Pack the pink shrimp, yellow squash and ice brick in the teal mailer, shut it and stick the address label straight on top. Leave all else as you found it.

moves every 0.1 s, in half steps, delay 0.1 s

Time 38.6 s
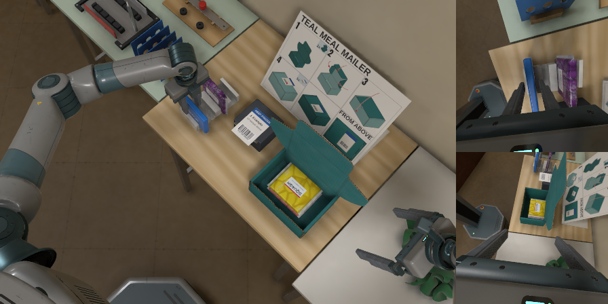C568 R591762303465586536572500570128e580690201 L472816416500600500578500563039e391749388

hold
hold
L499490498
L499450498
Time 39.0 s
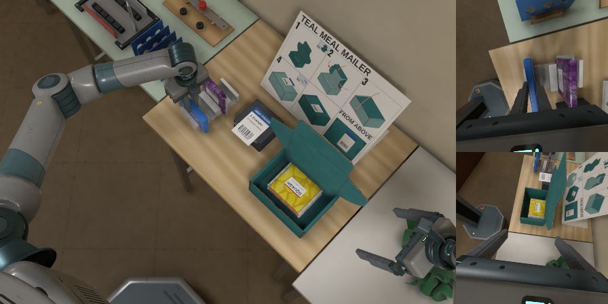C568 R591762303465586536572500570128e580690201 L472816416500600500578500563019e391749388

L499404498
L499368498
L502360493501500497500
L518370477504498494500e518450515
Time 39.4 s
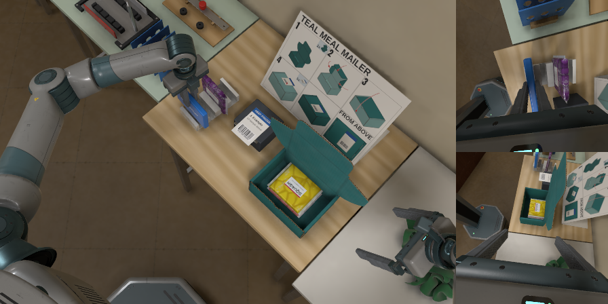C568 R591762303465586536572500570128e580690201 L472804416500600500578500563019e391744390

L540392457508498491500e527462510
L566436434511498488500e539488502
L585476415513498483500e547510495
L595502405516498480500e551532487
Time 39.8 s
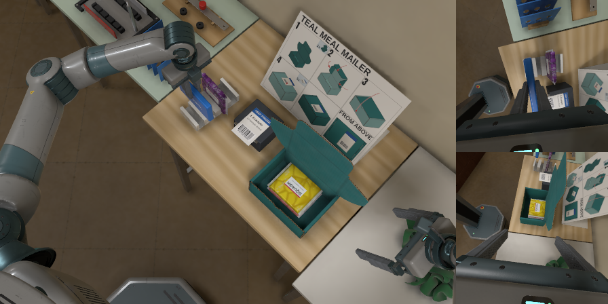C568 R590762303465586536572500570128e580690201 L478785410504600504577494564019e394737392

L597510400516498480500e560534484
L595512401516498480500
L596512403516496480500
L596512403516496478500
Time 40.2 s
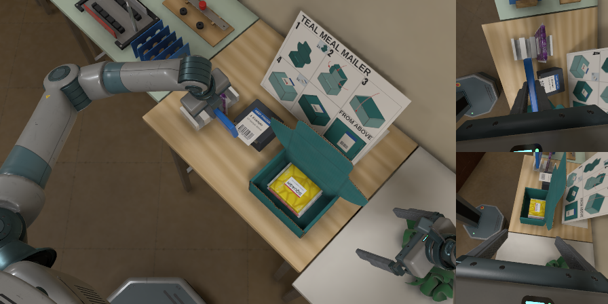C568 R591762303465586536572500570128e580690201 L496786394515598515574479563019e403742390

L596512403516498478500
L596512403516498480500
L595512401516498480500
L595512401516498480500
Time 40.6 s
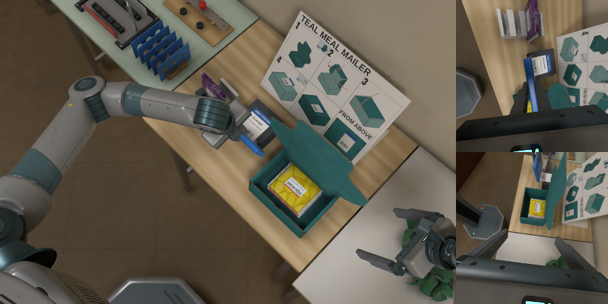C568 R591762303465586536572500570128e580690201 L513789377527593525569463562019e417749384

L594510401516498480500
L594510403516498480500
L594510403518498477500
L594510403518498477500
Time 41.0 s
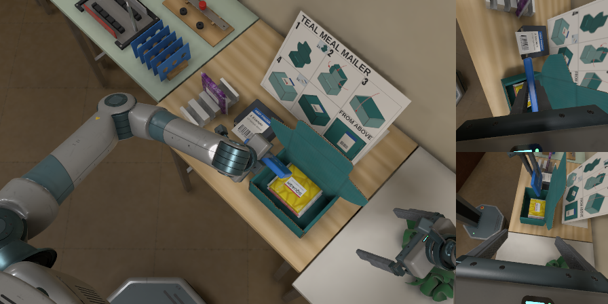C568 R591762303465586536572500570128e580690201 L530792360537586535563449558019e433755375

L587508408516498480500
L559504436510498486500
L527500468
L504498492
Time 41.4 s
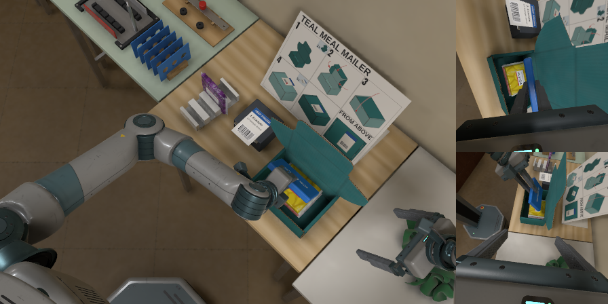C568 R591762303465586536572500570128e580690201 L546794345545578544556437554019e448760364

hold
hold
L508524510509500491500
L519552519518500484500
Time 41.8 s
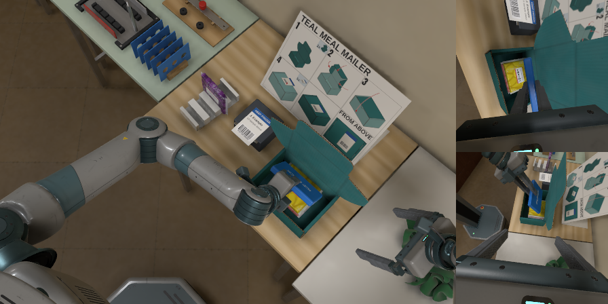C568 R591762303465586536572500570128e580690201 L547794344546577544555436554019e449760363

L523572524520500478500
L522570522519500481500
L514562516
L506552511504500494514
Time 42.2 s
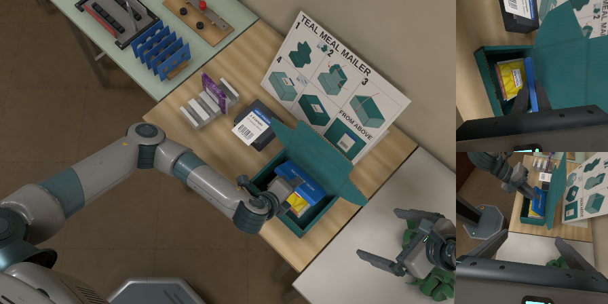C568 R591762303465586536572500570128e580690201 L551804347553567552548426547019e446767361

L496536499492500507500e501504496
L484524489482500516508e509490501
L479516482477500525500
L477516480473500528504
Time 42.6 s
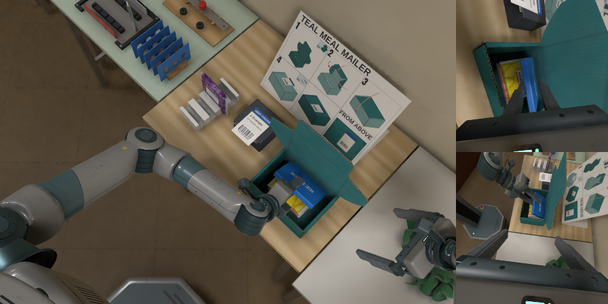C568 R591762303465586536572500570128e580690201 L552812348552569551549428548038e445769359

L477514480473500528500
L480514484475500525500
L485508488483500518500
L492502494491500509500
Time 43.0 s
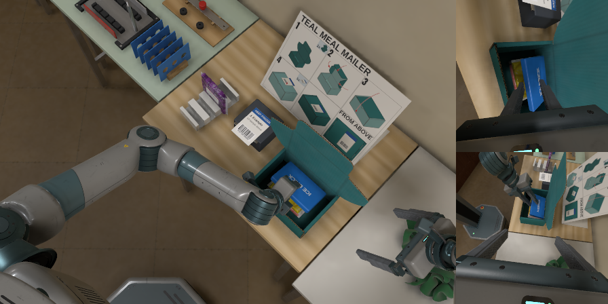C568 R591762303465586536572500570128e580690201 L548815345539584538560445558042e447766359

hold
hold
hold
R495504516493500492486 L494456500492500509500
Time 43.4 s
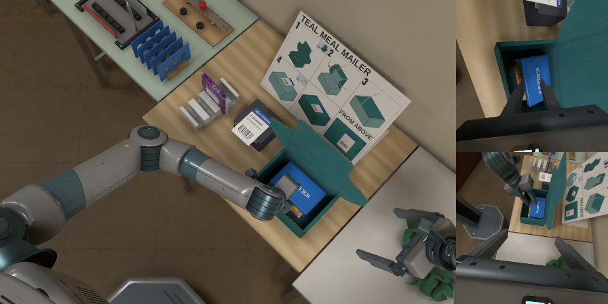C568 R591762303465586536572500570128e580690201 L548816344536587535562450561042e448766359

R496512533485500486472 L490414501484500516500
R494516546478500480500 L479388520473502515500
R493518549478500478486 L465396541468504511496
R493516549477500476500 L453408566463506504500
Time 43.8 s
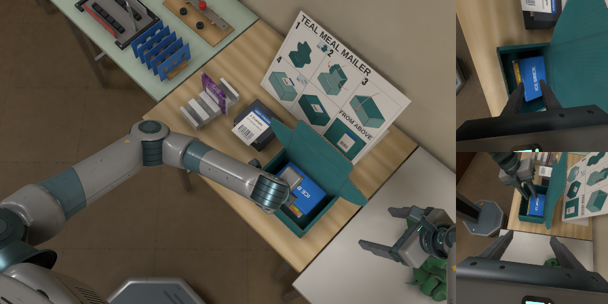C568 R591764307470591530572501570100e579687209 L547805344530591528565459564042e451760362

R495514548477500476486 L450416578461506498497
R497514547478500478500 L448424585460506494500
R496516546478500478486 L449428587460506494500
R496518546478500478500 L453434587460506494500
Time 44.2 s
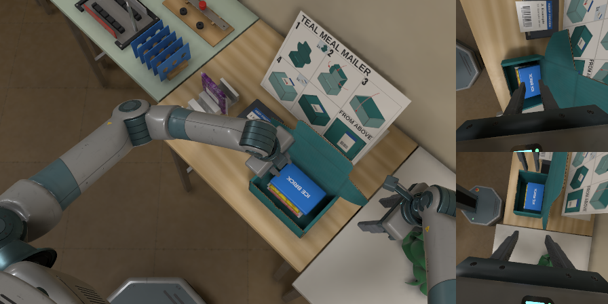C568 R590767316483597517572500570072e576682224 L539790357530595505568475569036e440753373

R496516546478500478486 L459440592460506494496
R497516547478500478500 L468454601465506495500
R496514546478500478486e460516606 L475466609468504494500
R496514546478498478500e457526605 L489482611471504495500
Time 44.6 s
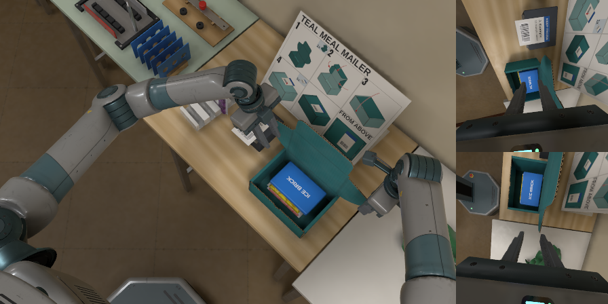C568 R590770324496600503572501570044e570681242 L531780373533593482570489571032e430748380

R497512541480500479500 L499494610473504496500
R497508528484500484500 L503500577480502498500
R500504513 L503500539
hold
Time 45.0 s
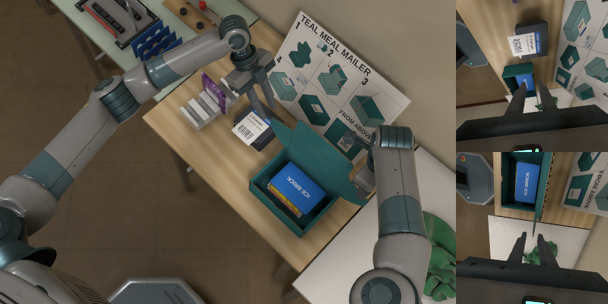C568 R590773332508599491572501570029e563684257 L530778392535587465572500570032e432742382

L499496496502500499500
hold
hold
hold
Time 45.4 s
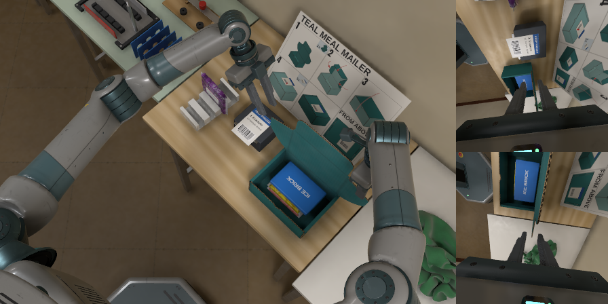C568 R590773332509599490572501570029e562684259 L530778394535587464572500570032e432742382

hold
L501498496
R499498496 L502498493
hold
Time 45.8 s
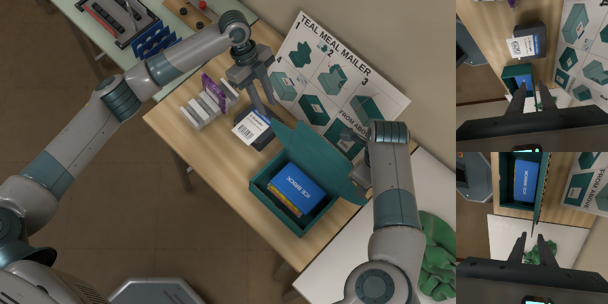C568 R590773333509599490572501570029e562684259 L530778394535587464572500570032e432742382

hold
R499500496
hold
hold
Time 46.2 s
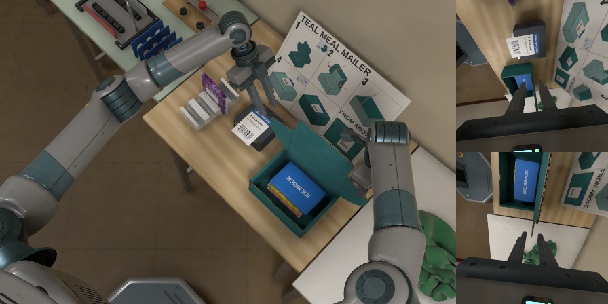C568 R590773332509599490572501570029e562684259 L531778393535587464572500570032e432742382

R498524494500500500497 L504520488500500500497
R499550492502500499494 L512542479500500500493
R501570491 L520560472
R506568492500500500490 L520558472500500500496
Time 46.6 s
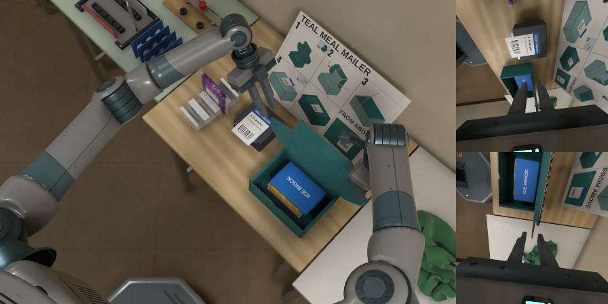C568 R590777332509599490572501570029e563686259 L531781392535587464572500570025e433744381

R504550492 L516544478
R502530493 L508526485
L504512492
R497502497
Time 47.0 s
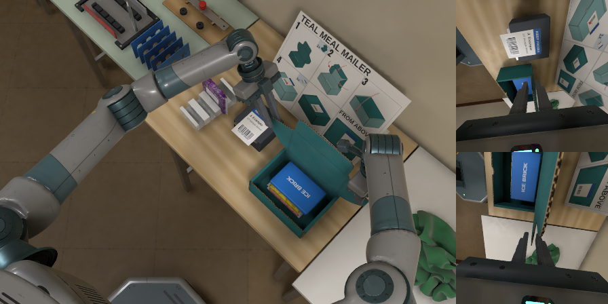C568 R591787331509599490572501570019e564692259 L535790389535587464572501570021e434748378

hold
R497500499502500499480 L499498496502500499480
hold
hold
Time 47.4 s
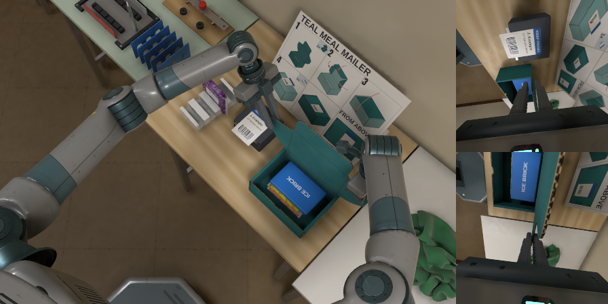C568 R591788331509599490572500570002e564692259 L535791388535587464572500570006e435748378

hold
R496498495 L497498497500496500500
R491498491499514503500 L491498492498484501500
R485498486499530503500 L487498485498468501500
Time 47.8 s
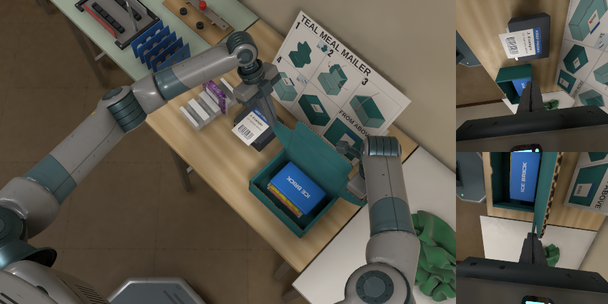C568 R591788331510599490572499570002e564692259 L535791388535587465571499570002e434749378

R479498482500542500500 L483496480500458500500
R475498483500546500500 L482496477500454500500
R473498484498546501500e504520499 L484496476498454501500
R474498485499546503500e506526500 L485496475498454501500
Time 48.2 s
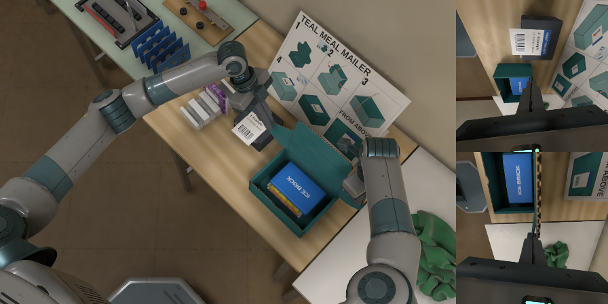C568 R588788329508599489585499553002e564690258 L533791386543587473554499584002e425755379

R475498487499548503500e504522501 L489496474498454501500
R475498489500548500500e501514504 L490496472500454500500
R473498490500548500500e498506507 L492498471500454500500
R472498492500546500500 L495498472500454500500
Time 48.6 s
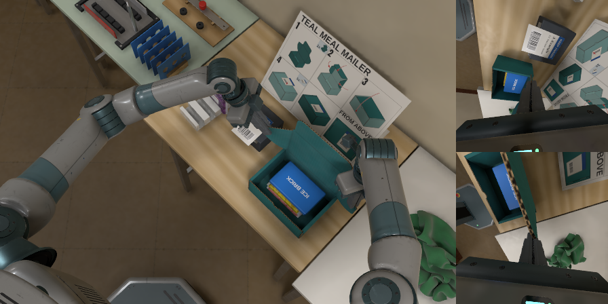C568 R584788327504599487596500527002e566692256 L531791382548587486528500596002e419761378

R473498494499546503500 L497498472498454501500
R472498497499546503500 L497496472498454501500
R472498499499546503500 L499496471498454501500
R473498501500546500500 L501498470500454500500
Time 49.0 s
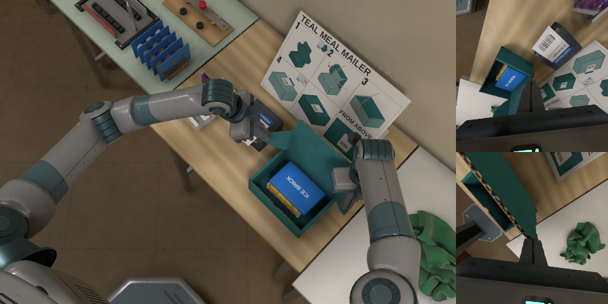C568 R580788327500599486600500498002e566691256 L530791377550587500500500600002e418765376

R473498501500546500500 L503498472500454500500
R472498503500548500500 L505498471499454498500
R472500503502546499500 L505500471501454497500e534518474
R469502502505544496500 L503502470504456492500
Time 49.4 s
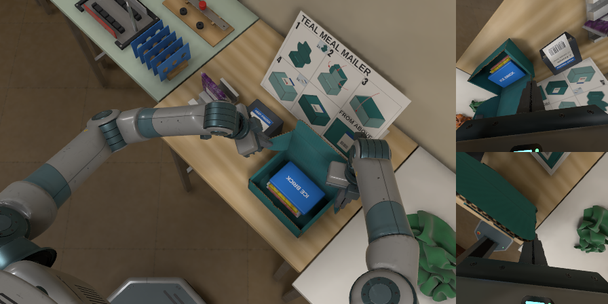C568 R575788327496599487595500470002e565690256 L531791372548587514472500596002e422769372

R466506501510542492500e509496482 L503506470509458489500
R466510499515542489500e515498474 L500508468511460484500
R465514497519540487500 L499512466513460481500
R465516495523538486500e516496467 L497514467514462478500
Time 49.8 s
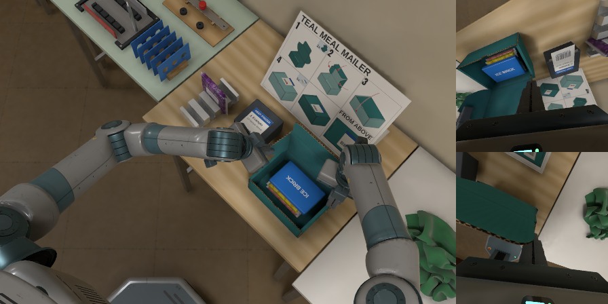C568 R570789328498600494584498446002e567688253 L532792367547583531447498585002e426774366

R466520494525536485500e518502465 L498518469515464474500
R468524494528534484500e521512461 L497520472516470472500
R470528491530526482500e521522463 L493526473521476470500
R472534486531518479500e523536463 L490530476525484468500
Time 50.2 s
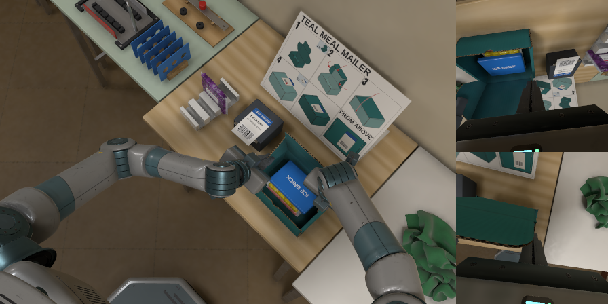C568 R565792327509599508570499429002e569686246 L531795362550571549429501571002e426784357

R475538483532508475500e524550465 L485534482529494467500
R480542479528500472500e521560474 L483536487530502469500
R485544480525494468500 L482538491534508474500
R487542481521490470500 L483538493533510478500
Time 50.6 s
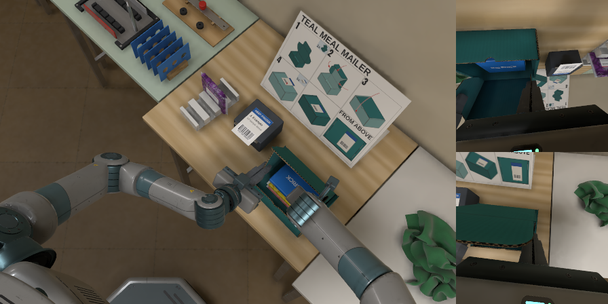C568 R561798325527592527565503424002e573692240 L530801359560549563426504567002e416793351

R491532486515492480500 L488526496523508486500
hold
L497502499
hold
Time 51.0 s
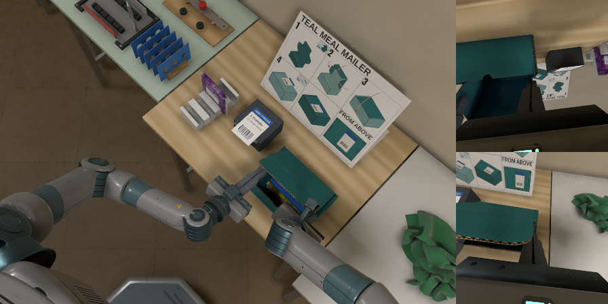C568 R560803323540583539569502427002e575701239 L528806358567532567429502571002e406797349

L499500498501500502500
hold
hold
R498506494497498503518
